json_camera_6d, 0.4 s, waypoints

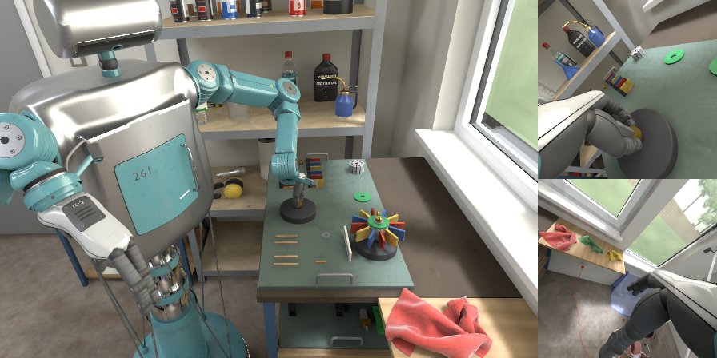R -203 143 485, 6 85 52, 81 26 -52, 96, tips 15 -12 123, 21 106 124, 4 106 125. L 99 72 1169, 6 84 53, -27 53 -80, 21, tips 15 -26 125, 21 -62 126, 4 -63 125. Base. Camera 1541, -6 -85 -52
{"right": {"position": [-0.203, 0.143, 0.485], "rotation": [0.581, -0.453, 0.677, 0.812, 0.265, -0.520], "gripper": 0.096, "thumb": [0.015, -0.012, 0.123], "index": [0.021, 0.106, 0.124], "middle": [0.004, 0.106, 0.125]}, "left": {"position": [0.099, 0.072, 1.169], "rotation": [0.960, 0.098, -0.261, -0.272, 0.529, -0.804], "gripper": 0.021, "thumb": [0.015, -0.026, 0.125], "index": [0.021, -0.062, 0.126], "middle": [0.004, -0.063, 0.125]}, "base": [0.000, 0.000, 0.000]}

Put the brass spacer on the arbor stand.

{"right": {"position": [-0.203, 0.143, 0.486], "rotation": [0.581, -0.453, 0.677, 0.812, 0.265, -0.520], "gripper": 0.096, "thumb": [0.015, -0.012, 0.123], "index": [0.021, 0.106, 0.124], "middle": [0.004, 0.106, 0.125]}, "left": {"position": [0.099, 0.075, 1.171], "rotation": [0.960, 0.097, -0.262, -0.273, 0.529, -0.804], "gripper": 0.022, "thumb": [0.015, -0.025, 0.125], "index": [0.021, -0.064, 0.126], "middle": [0.004, -0.064, 0.125]}, "base": [0.000, 0.000, 0.000]}
